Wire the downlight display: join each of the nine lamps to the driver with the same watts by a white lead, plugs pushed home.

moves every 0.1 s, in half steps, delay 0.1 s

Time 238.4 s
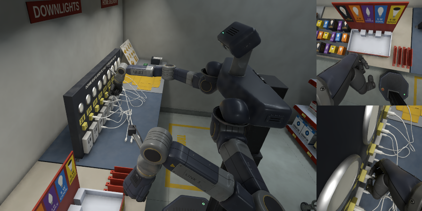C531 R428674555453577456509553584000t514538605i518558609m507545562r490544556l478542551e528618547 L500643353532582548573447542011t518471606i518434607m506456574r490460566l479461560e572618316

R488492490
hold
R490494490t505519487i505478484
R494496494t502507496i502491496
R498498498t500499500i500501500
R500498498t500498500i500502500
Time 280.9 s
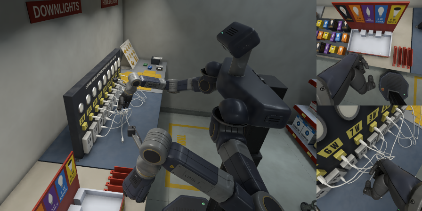C531 R453675508476583449470543585010t517529606i517565608m507543574r490541566l479540559e540643548 L500643353532582548573447542011t518471606i518434607m506456574r490460566l479461560e572618316

R518518496508462500500
R518516498510462500500
R518518498510464502500
R518518496508464502500
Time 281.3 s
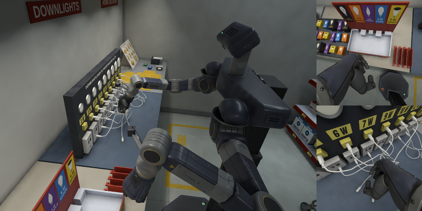C531 R457679508490586451447537576010t517529606i517565608m507543574r490541566l479540559e544643550 L500643353532582548573447542011t518471606i518434607m506456574r490460566l479461560e572618316

R518518498508462502500
R518518498508462502500e516498510
R518516498508464504500e518498512
R518516496508464504500e516502508
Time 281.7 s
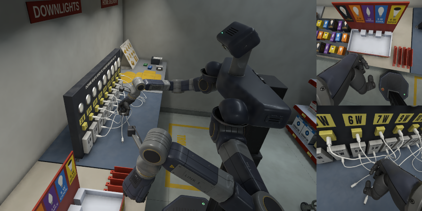C531 R461683507502589455427532560010t517529606i517565608m507543574r490541566l479540559e548644553 L500643353532582548573447542011t518471606i518434607m506456574r490460566l479461560e572618316

R518518496508464504500e516504506
R516518496508462506500e516504506
R518518496508462506500e516504506
R518518496506464506500
